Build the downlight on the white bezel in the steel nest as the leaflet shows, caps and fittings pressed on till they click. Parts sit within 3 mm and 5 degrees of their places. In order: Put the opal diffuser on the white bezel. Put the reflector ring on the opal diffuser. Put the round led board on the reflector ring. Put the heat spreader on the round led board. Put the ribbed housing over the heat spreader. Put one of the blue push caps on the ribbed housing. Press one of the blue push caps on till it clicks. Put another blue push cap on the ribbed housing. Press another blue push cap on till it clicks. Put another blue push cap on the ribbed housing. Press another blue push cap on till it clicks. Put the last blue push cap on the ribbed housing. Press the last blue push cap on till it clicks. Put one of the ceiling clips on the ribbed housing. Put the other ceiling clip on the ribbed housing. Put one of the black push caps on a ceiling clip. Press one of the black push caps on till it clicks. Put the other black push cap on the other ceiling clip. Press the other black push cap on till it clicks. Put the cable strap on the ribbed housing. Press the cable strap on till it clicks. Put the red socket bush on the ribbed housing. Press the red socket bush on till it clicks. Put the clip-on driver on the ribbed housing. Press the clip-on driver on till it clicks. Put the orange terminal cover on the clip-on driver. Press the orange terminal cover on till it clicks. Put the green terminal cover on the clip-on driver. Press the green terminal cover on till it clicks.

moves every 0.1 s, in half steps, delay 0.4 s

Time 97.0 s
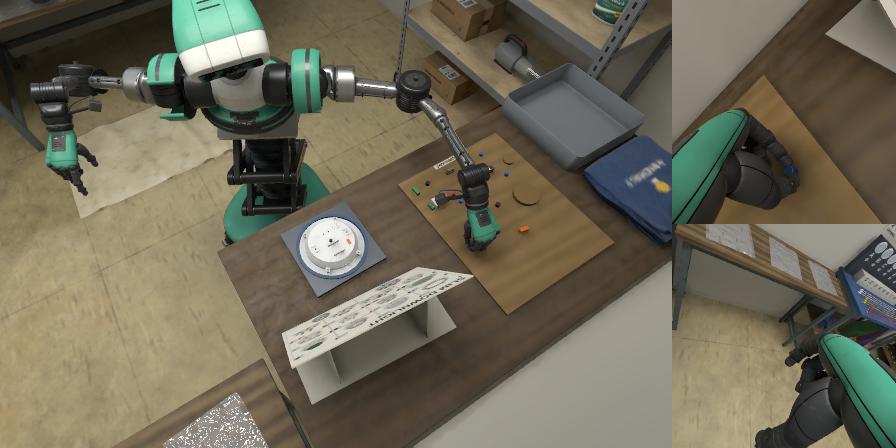C560 R325710413500600500502500400055t515499625i515594625m506543574r490540566l478539560e292705502 L587757383501600501462499593001t515466624i516443626m506456571r490460563l479461557e547706484

L500486500m500500497r500499498
L500470500l500499499
L493450502500506500500
L482436502500510500500
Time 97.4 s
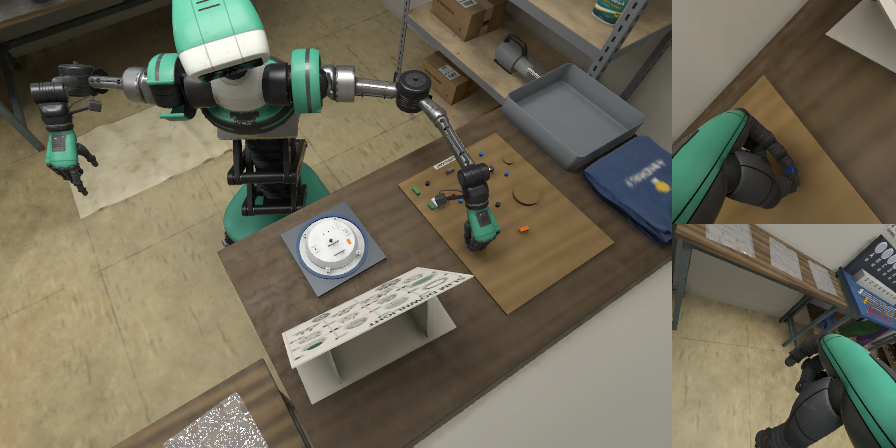C560 R325710413500600500502500400055t515499625i515594625m506543574r490540566l478539560e292705502 L587757383501600501462499593001t515466624i516444626m506456567r490460559l479460554e548706484

L456430504500516500500t501493498m500499499r499499499
L430436506500520500500
L413448508500524500500
L402462509501524503500e501476528
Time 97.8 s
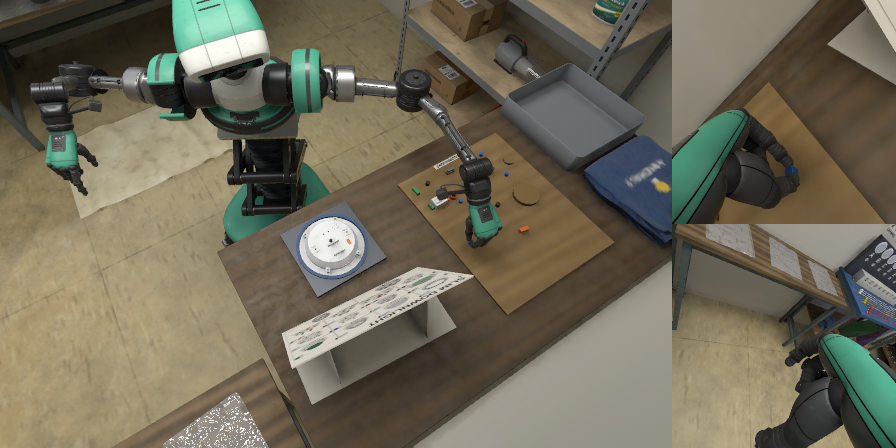C560 R325710413500600500502500400055t515499625i515594625m506543574r490540566l478539560e292705502 L586748383501600501465500594001t515466624i516444626m506456565r490459558l479459553e548705484

L396476509501524503500e500486523
L393482504501524503500e499488516
L392490499501524503500e499494508
L392494495501524503500
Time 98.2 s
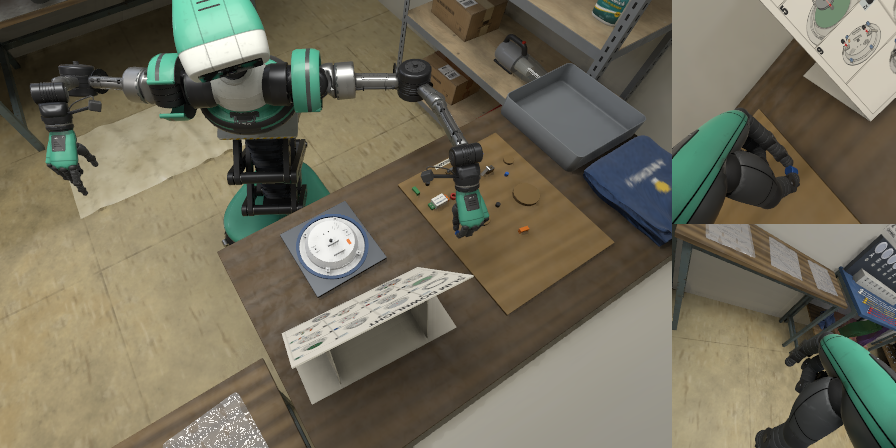C560 R325710413500600500502500400055t515499625i515594625m506543574r490540566l478539560e292705502 L569737384502600501480500598001t515466624i516444626m506455565r490459558l479459553e548699490

L391496490499524502500
L393498487499524502500
L394504483500524500500
L395508479500524500500
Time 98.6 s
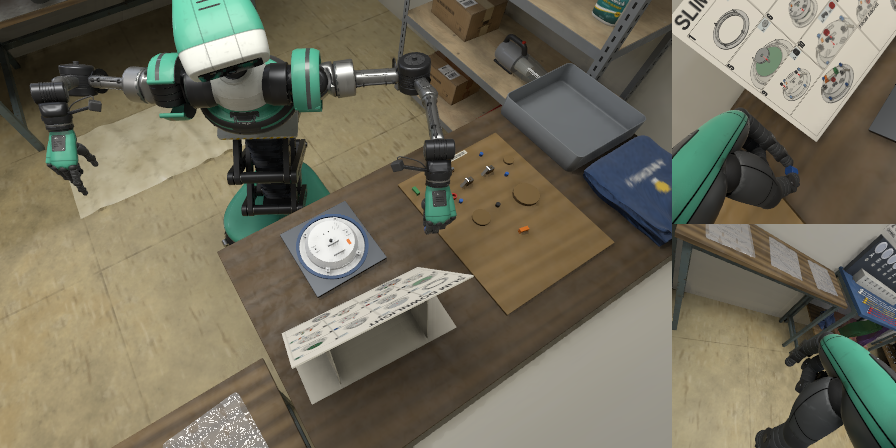C560 R325710413500600500502500400055t515499625i515594625m506543574r490540566l478539560e292705502 L548734384501600501497499600002t515466624i516444626m506455565r490458558l479459553e548697491

L396514475499524502500
L400522477501524503500
L416536480499524502500
L436546484500522500500
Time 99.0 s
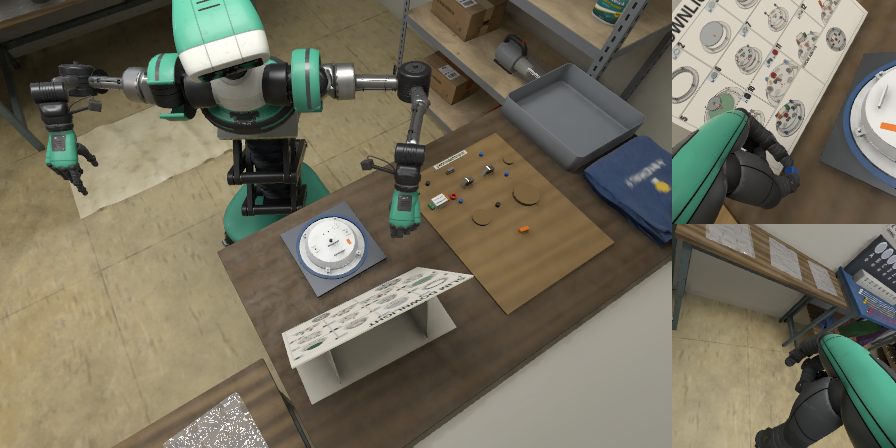C560 R325710413500600500502500400055t515499625i515594625m506543574r490540566l478539560e292705502 L526735381501600501514499599002t515466624i516444626m506455565r490458558l479459553e548703485

L463548492500518500500
L484542497499514502500
L498530499
L500516500
